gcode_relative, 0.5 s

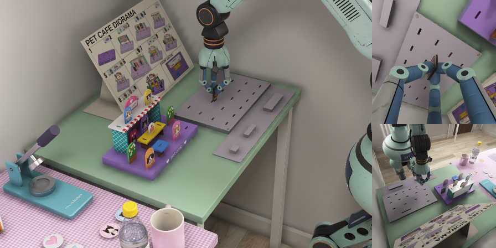R 478 -128 100, 0 -1 -100, 99 -17 0, 0, tips 0 -9 146, 5 5 145, -5 5 144. Base. Camera 16 1254 981, 31 -76 -57, -93 -35 -4

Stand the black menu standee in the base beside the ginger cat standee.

G91 G1 X51.7 Y88.1 Z-9.9 A0.4 B0.0 C0.4 S20.9
M100 (index) 1.4 -0.3 1.5
